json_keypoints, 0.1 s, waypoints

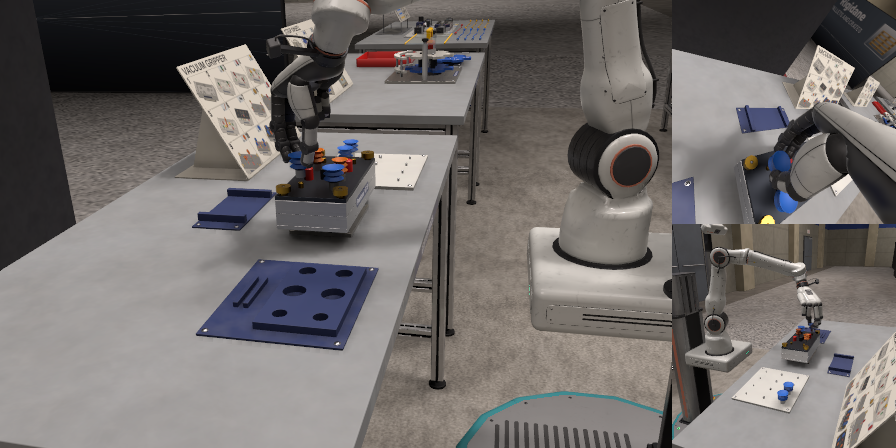R 597 97 150, 0 0 -100, 70 -72 0, 29, tips 21 40 176, 34 90 178, 9 91 178, -15 61 80, -31 59 72. Base. Camera 251 1203 468, 23 -90 -37, -97 -23 -4
{"arm": {"points": [597.5, 97.7, 270.2, 580.4, 114.9, 150.2, 614.5, 79.6, 150.3], "thumb": [20.9, 40.1, 176.2], "index": [34.2, 90.1, 178.1], "middle": [9.1, 90.9, 177.5], "ring": [-14.7, 60.5, 79.6], "little": [-31.2, 59.1, 72.5]}, "base": [0.0, 0.0, 0.000]}

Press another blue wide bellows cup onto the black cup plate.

{"arm": {"points": [598.0, 97.0, 271.2, 585.8, 109.3, 151.2, 610.0, 84.3, 151.2], "thumb": [24.0, 69.8, 167.2], "index": [31.6, 74.4, 173.3], "middle": [8.4, 78.8, 172.4], "ring": [-15.0, 61.0, 79.1], "little": [-30.3, 58.7, 72.4]}, "base": [0.3, -0.1, 0.000]}
